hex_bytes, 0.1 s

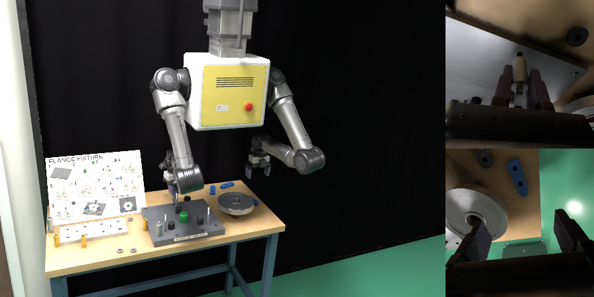R 229 783 1676, 0 100 0, 92 0 40, 94. L -175 848 1567, 0 100 0, 83 0 55, 23. Base. Camera 945, 2 37 93, 100 -7 0

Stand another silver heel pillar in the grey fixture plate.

8008008008008008000007FF80282F800800800FF2800800800
